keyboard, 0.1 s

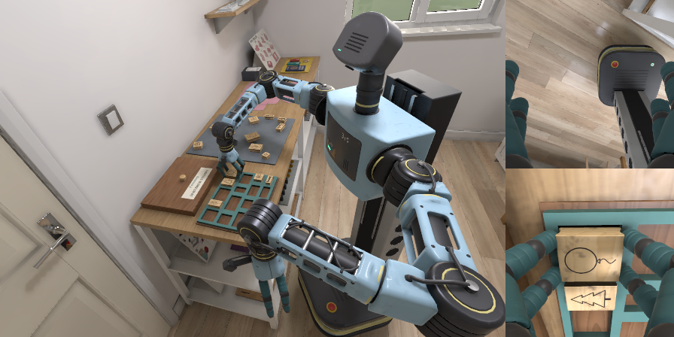R -185 741 876, 0 100 0, 94 0 -34, 49, tips 18 -32 131, 19 33 131, -19 33 131, -19 -32 131. L -32 596 296, 0 100 0, -22 0 98, 112, tips 19 66 131, 19 -66 131, -19 -66 131, -19 66 131. Base. Camera 777, -8 64 77, 99 12 0

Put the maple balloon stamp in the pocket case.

R> x15
